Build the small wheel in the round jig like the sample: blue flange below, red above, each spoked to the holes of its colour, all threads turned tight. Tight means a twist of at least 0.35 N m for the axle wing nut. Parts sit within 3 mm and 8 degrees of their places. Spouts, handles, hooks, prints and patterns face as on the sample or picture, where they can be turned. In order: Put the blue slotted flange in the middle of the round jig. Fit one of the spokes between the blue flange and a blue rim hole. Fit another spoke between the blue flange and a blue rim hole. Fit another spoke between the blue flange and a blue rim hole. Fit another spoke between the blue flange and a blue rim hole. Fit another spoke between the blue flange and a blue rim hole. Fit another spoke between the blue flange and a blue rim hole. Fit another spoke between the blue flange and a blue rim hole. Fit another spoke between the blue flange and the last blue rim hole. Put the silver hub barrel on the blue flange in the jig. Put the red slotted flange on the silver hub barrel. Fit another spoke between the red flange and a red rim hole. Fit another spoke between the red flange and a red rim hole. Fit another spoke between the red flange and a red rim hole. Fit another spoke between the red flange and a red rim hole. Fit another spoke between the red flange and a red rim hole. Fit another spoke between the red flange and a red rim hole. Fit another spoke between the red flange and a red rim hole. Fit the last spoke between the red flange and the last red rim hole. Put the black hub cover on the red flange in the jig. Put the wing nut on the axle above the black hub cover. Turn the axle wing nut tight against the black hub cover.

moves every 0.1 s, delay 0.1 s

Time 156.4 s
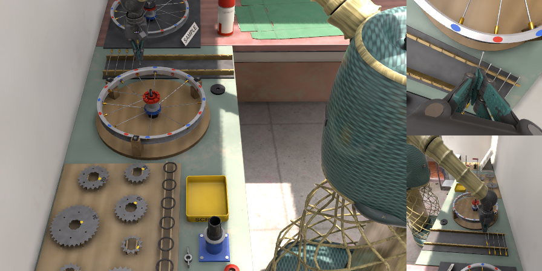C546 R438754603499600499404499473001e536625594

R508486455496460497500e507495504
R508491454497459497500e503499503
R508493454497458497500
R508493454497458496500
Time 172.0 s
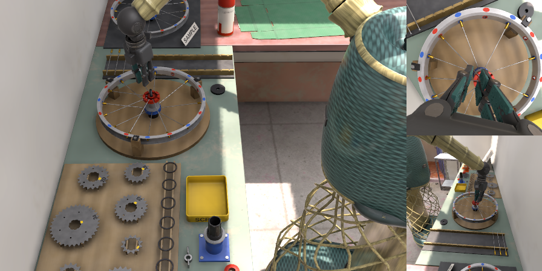C546 R448743555509599507570499428017e538623594

R483510534499542502500e498508504
R483509533499541502500e497508503
R483509533500541502500e496508502
R483509534501542502500e496508501
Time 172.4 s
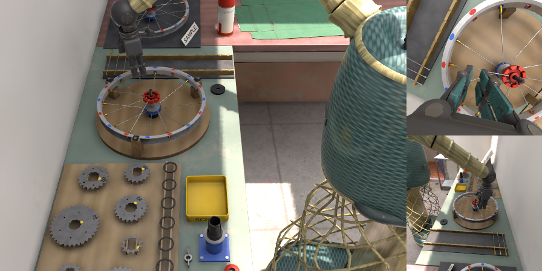C546 R441748570508600500513499401017e536627595

R483509533501541502500
R483509533501541502500
R483509534501541502500
R483508534502541503500e493509498
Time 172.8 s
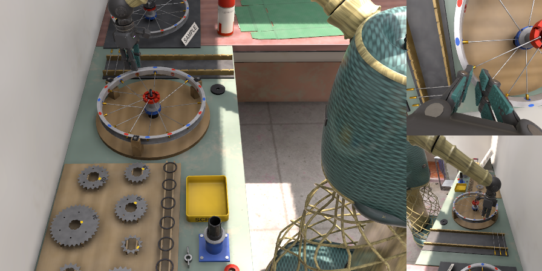C546 R433752585504600497452499412017e533631594

R483509534502541502500
R483510534502541501500
R483511534503541501500
R485514531503538501500
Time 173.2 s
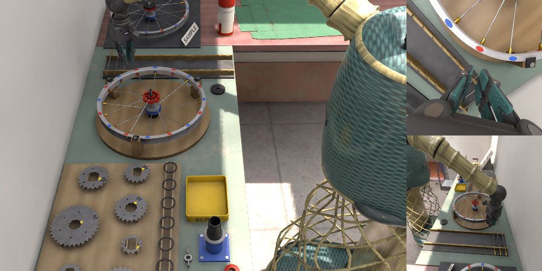C546 R425756601501600498410500457017e528637591

R487518526503532501500
R490523520502525501500e488523496
R494524512501516501500
R498522506501508500500
